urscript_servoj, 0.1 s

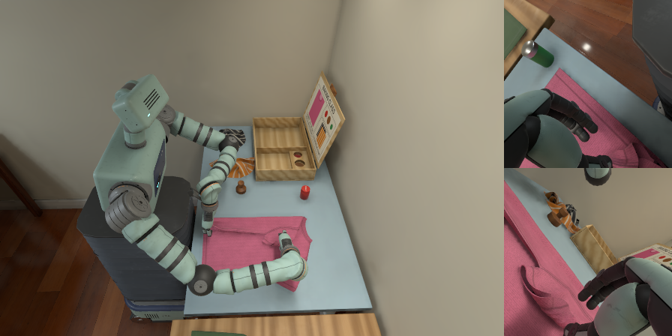R joints 50 35 -15 63 130 -101 -54, 573 -182 60, 9 39 -92, -8 92 38, 27, tips 12 20 105, 18 59 105, 3 60 105. L joints 74 14 -72 111 93 -101 46, 282 -93 54, 2 35 -94, 5 93 35, 27, tips 12 -20 104, 18 -59 105, 3 -59 105. Torso joints 207. Base. Camera 421 -772 1042, 3 72 -70, 100 -2 2
servoj([0.8715, 0.6126, -0.2559, 1.0983, 2.2706, -1.7712, -0.9360]) # right
rq_move(169) # right
set_thumb([0.012, 0.020, 0.105]) # right
set_index([0.018, 0.059, 0.105]) # right
set_middle([0.003, 0.060, 0.105]) # right
servoj([1.2980, 0.2409, -1.2607, 1.9453, 1.6231, -1.7613, 0.7970]) # left
rq_move(169) # left
set_thumb([0.012, -0.020, 0.104]) # left
set_index([0.018, -0.059, 0.105]) # left
set_middle([0.003, -0.059, 0.105]) # left
set_torso([0.207])
set_base([0.000, 0.000, 0.0000])

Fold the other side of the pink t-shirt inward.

servoj([0.9059, 0.6742, -0.2729, 1.0948, 2.2910, -1.8370, -0.9065]) # right
rq_move(164) # right
set_thumb([0.012, 0.019, 0.105]) # right
set_index([0.018, 0.060, 0.105]) # right
servoj([1.2897, 0.2102, -1.2234, 1.9207, 1.5754, -1.7172, 0.7785]) # left
rq_move(165) # left
set_thumb([0.012, -0.019, 0.104]) # left
set_index([0.018, -0.060, 0.105]) # left
set_middle([0.003, -0.060, 0.105]) # left
